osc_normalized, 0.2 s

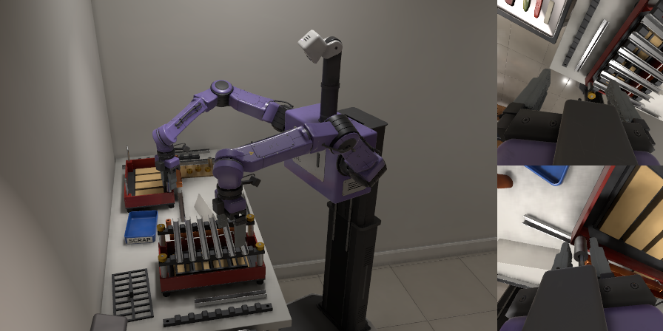R 549 -340 986, 0 0 -100, 33 -95 0, 32. L 601 300 1162, 0 0 -100, 0 -100 0, 94. Base. Camera 1119 1344 1975, -43 -78 -46, -87 49 -1

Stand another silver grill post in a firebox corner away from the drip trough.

[0.001, 0.000, 0.198, 0.000, 0.000, 0.000, 0.31, 0.000, 0.000, 0.000, 0.000, 0.000, 0.000, -1.00, 0.000, 0.000, 0.000]
